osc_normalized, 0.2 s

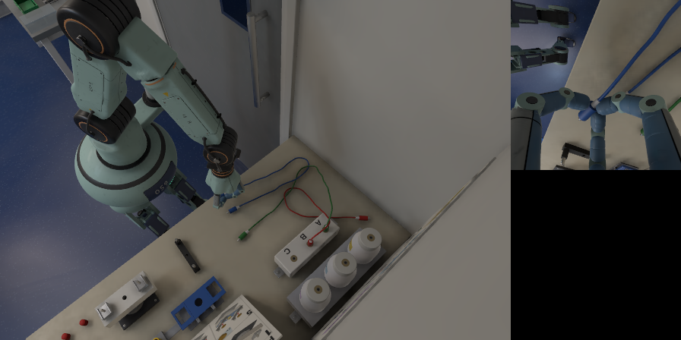R 306 36 35, -5 -11 -99, 94 -34 -1, 7, tips 0 -17 133, 7 5 131, -7 7 131. Base. Camera 656 -250 922, -31 40 -86, 84 54 -5

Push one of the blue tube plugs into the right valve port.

[-0.001, 0.000, 0.075, 0.000, 0.000, 0.000, 1.00, 0.000, 0.000, 0.000, 0.000, 0.000, 0.000, 0.000, 0.000, 0.000, 0.000, 0.000, 0.000]
